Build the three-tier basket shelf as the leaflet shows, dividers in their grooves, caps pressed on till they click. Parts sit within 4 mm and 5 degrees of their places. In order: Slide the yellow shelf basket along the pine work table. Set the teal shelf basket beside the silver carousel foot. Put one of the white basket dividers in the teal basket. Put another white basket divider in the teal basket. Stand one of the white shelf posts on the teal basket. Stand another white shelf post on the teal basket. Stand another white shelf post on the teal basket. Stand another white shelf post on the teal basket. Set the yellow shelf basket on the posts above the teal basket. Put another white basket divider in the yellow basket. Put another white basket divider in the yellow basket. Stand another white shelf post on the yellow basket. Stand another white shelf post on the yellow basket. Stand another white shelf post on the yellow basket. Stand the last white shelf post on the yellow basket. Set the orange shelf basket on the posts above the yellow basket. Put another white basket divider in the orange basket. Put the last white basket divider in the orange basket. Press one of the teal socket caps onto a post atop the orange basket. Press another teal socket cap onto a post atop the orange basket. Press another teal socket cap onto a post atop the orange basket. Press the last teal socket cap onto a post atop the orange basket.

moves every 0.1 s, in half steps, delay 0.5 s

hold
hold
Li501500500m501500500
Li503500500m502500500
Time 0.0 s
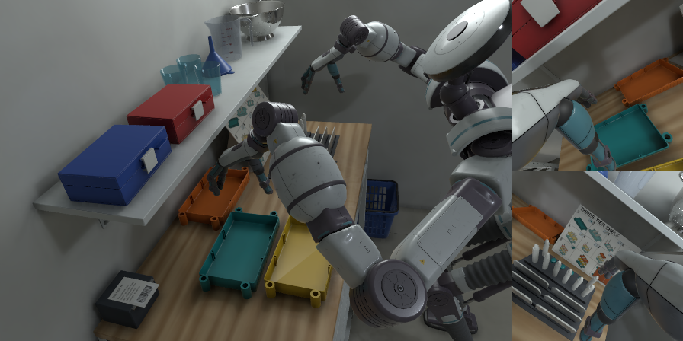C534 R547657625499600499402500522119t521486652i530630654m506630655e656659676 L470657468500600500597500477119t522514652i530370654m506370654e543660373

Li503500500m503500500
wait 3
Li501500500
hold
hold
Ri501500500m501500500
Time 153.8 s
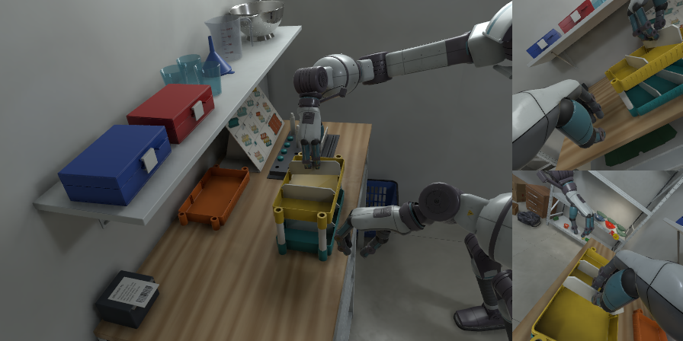C534 R523666506502600497469497405000t521549653i534567654m509568654e597639618 L540681426473596508592528473020t521462653i533422654m509421655e660625332

hold
R501500498501500503500
R501500498501502504500
R501502498501502504500
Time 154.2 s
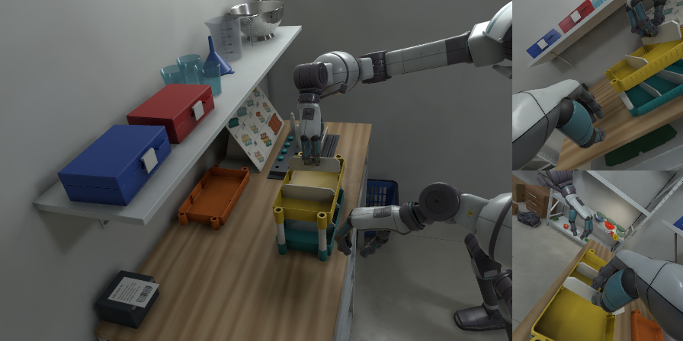C534 R523663506502600497469497405000t521549653i534567654m509568654e596638618 L540681426473596508592528473020t521462653i533422654m509421655e660625332

R500502500501502504500
hold
R502500501499500502500
hold
hold
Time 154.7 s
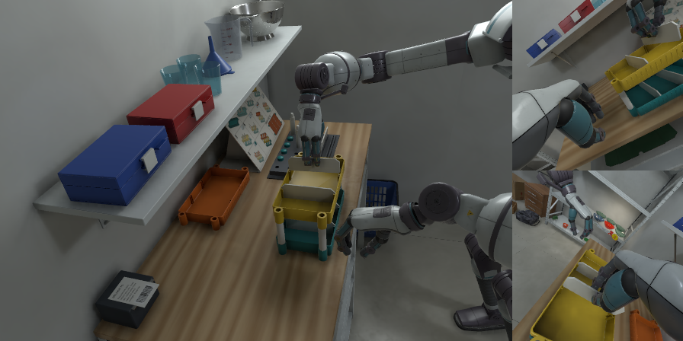C534 R523663506500600497468497405000t521549653i534567654m509568654e597638618 L540681426473596508592528473020t521462653i533422654m509421655e660625332

hold
R500502500
R499504502
R499508502
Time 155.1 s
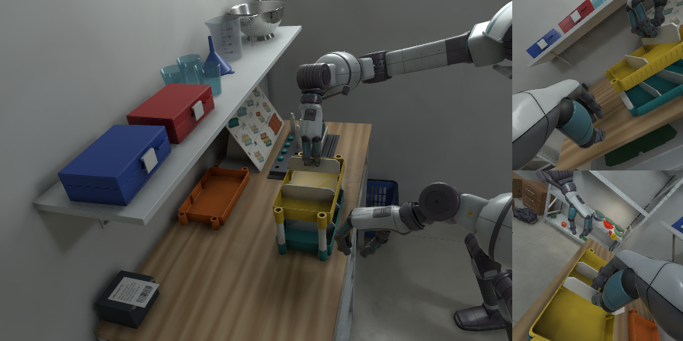C534 R523664506498600497468497405000t521549653i534567654m509568654e597639619 L540681426473596508592528473020t521462653i533422654m509421655e660625332

R500508500
R500512500
R500512500
R500510500
hold
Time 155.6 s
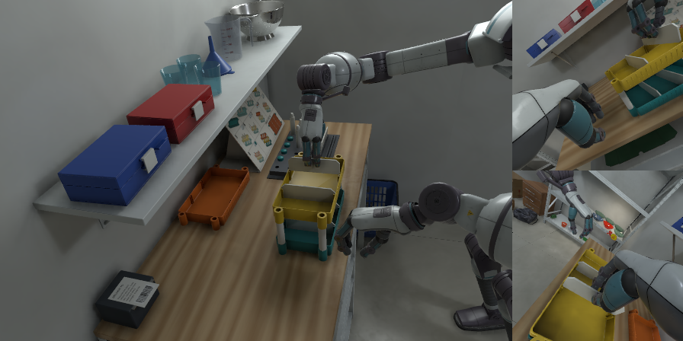C534 R523664506498600497468497405000t521549653i534567654m509568654e597639619 L540681426473596508592528473020t521462653i533422654m509421655e660625332

hold
hold
R500510500
R500518500
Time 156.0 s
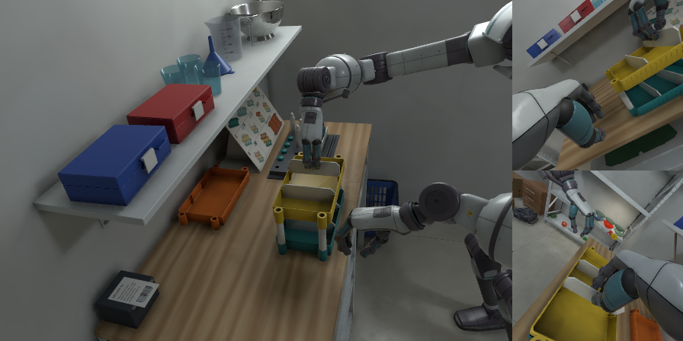C534 R523667506498600497468497405000t521549653i534567654m509568654e598640619 L540681426473596508592528473020t521462653i533422654m509421655e660625332

R500528500
R500528500
R500528500
R500520500
R500512500
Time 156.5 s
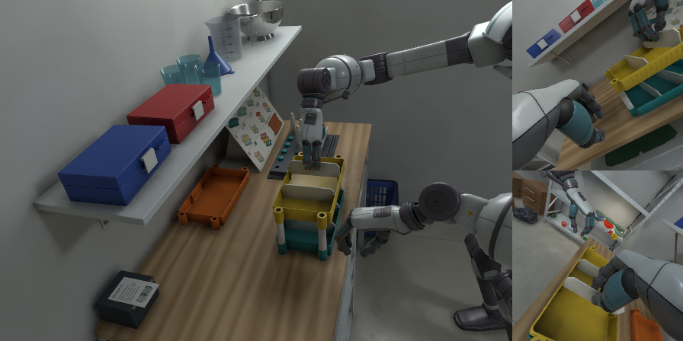C534 R523669506498600497468497405000t521549653i534567654m509568654e598641619 L540681426473596508592528473020t521462653i533422654m509421655e660625332

hold
hold
R500502500t501509498i499496499m500495498
R500500500t501500500i500499500m500499500
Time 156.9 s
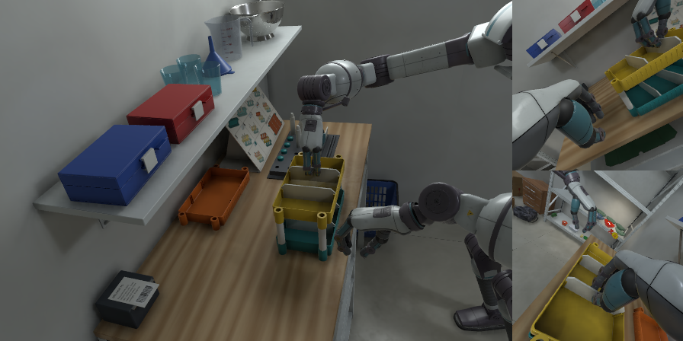C534 R523674506498600497468497405000t521549653i534567654m509568654e599643619 L540681426473596508592528473020t521462653i533422654m509421655e660625332

Rt500499500i500501500m500501500
R500500500
Rt500500499i500501499m500501499
R500496500t500499500i500501500m500501500
R500486500t500495500i500505500m500505500
R499474502t500497500i500503500m500503500
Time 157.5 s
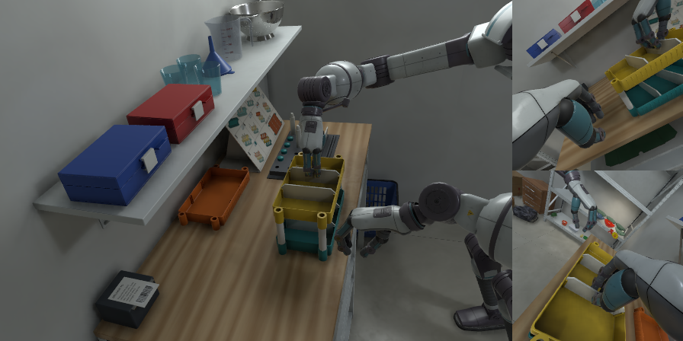C534 R523674506498600497468496405001t521547654i534568655m509568654e599643619 L540681426473596508592528473020t521462653i533422654m509421655e660625332

R500460506500502500500t500495500i500505500m500505500
R498452518500506500500t500494500i500507500m500507500e499472515
R495458545500512500500t500491500i500510500m500510500e516472535
R494474574498518499500t500491500i500509501m500509501e533478552
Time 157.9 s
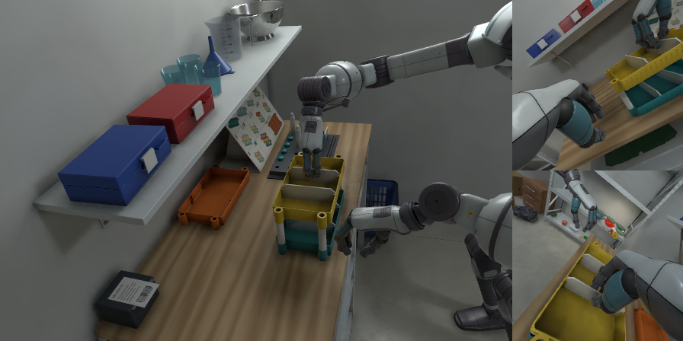C534 R523674506498600497468497405004t521546653i534570654m509570654e599643619 L540681426473596508592528473020t521462653i533422654m509421655e660625332

R493492599498524499500
R495504613501528498500m500502500
R496514617501528498500i500501500
R494516616501528498500
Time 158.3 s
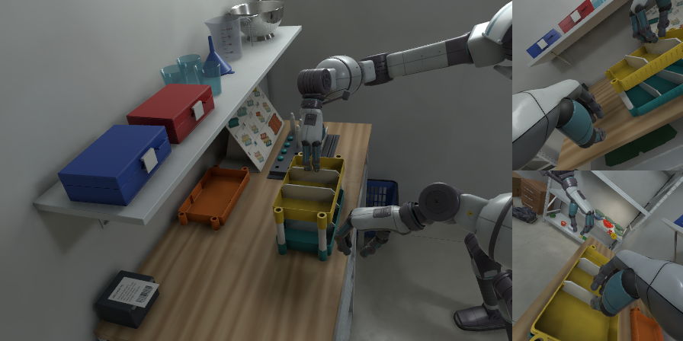C534 R523665509498600497465496406018t521539653i534577654m509578654e600638622 L540681426473596508592528473020t521462653i533422654m509421655e660625332

R495518614501528498500e565482563
R495518614503528499500e565478558
R494520616503528499500e564478554
R494520616501526498500e562480549
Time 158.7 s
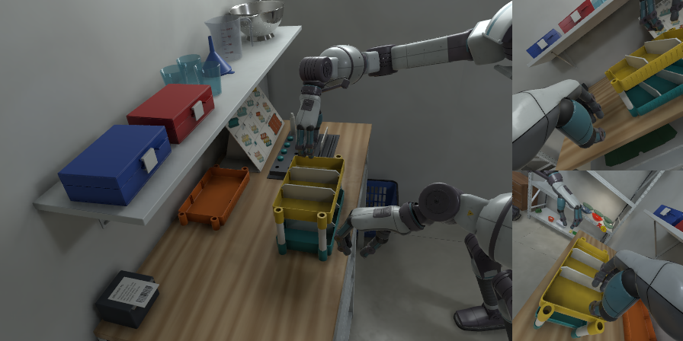C534 R522664529498600497450497414032t521532653i534584655m509585655e611636635 L540681426473596508592528473020t521462653i533422654m509421655e660625332

R494520616501528498500
R495520614503528499500
R493518614502528501500
R495520614503528499500
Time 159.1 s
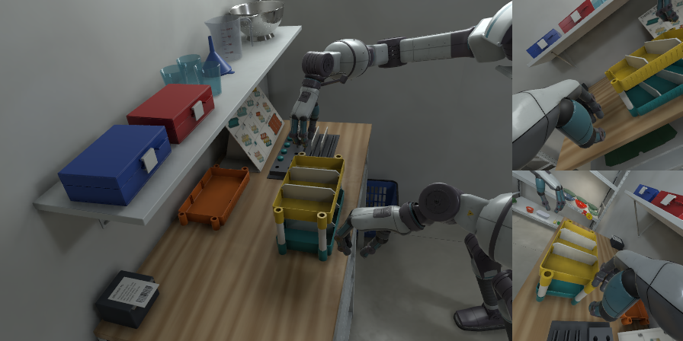C534 R521668552498600498434497425033t521531653i534585655m509585654e624633647 L540681426473596508592528473020t521462653i533422654m509421655e660625332

R494518616503528499500
R495518614503526499500e546474526
R495516602502524501500e539474522
R496516585500520500500
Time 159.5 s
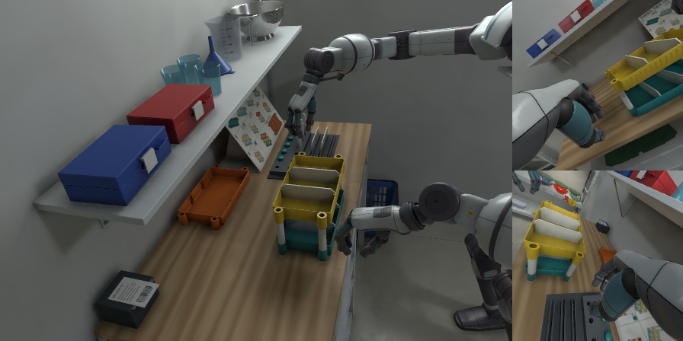C534 R520672575499600499421499439033t521531653i534585655m509585654e636629655 L540681426473596508592528473020t521462653i533422654m509421655e660625332

R496522554500514500500
R497524528
R499516508502502501500
hold
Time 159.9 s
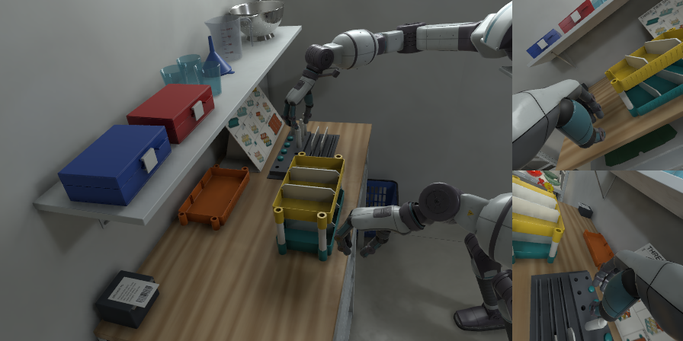C534 R519675598500600500411500455033t521531653i534585655m509585654e645624660 L540681426473596508592528473020t521462653i533422654m509421655e660625332

hold
hold
R500512500
R500524500
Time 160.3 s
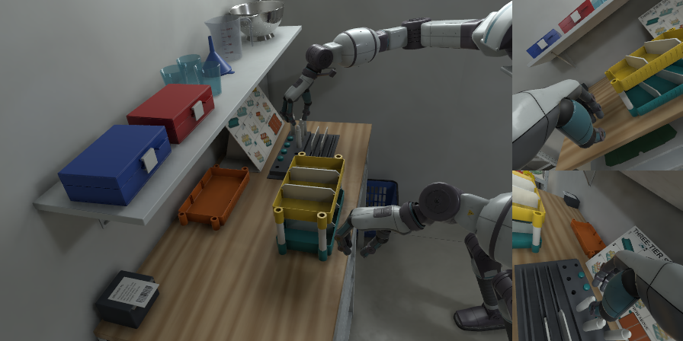C534 R519679608500600499407500462033t521531653i534585655m509585654e648624661 L540681426473596508592528473020t521462653i533422654m509421655e660625332

R500534500
R499534502
R499534502
R500534500t501502500i500497500m500499500
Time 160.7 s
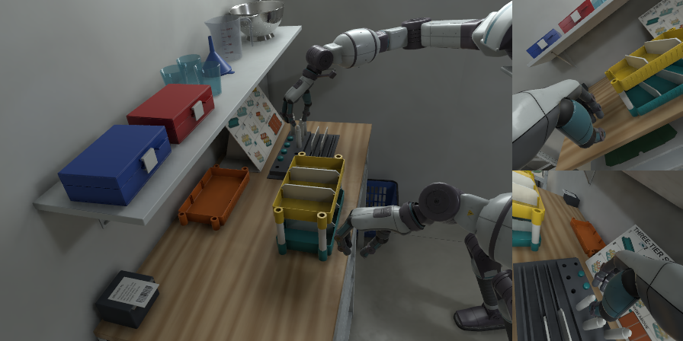C534 R519679608500600500407500462033t521531653i534585655m509585654e648624661 L540681426473596508592528473020t521462653i533422654m509421655e660625332

R501530498t501506500i500494500m500495500
R499524497i500494500
R500514500t500505500i500493500m500495500
Rt500504500i500493500m500495500
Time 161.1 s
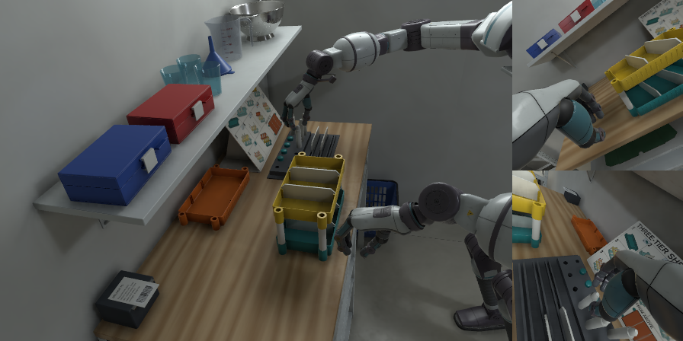C534 R519686608500600500407500462033t521531653i534585655m509585654e648626661 L540681426473596508592528473020t521462653i533422654m509421655e660625332

Rt500504500i500493499m500495500
Rt500504500i500493499m500495500
Rt499500500i499498500m500498500
Rt501509497i499496498m500497498
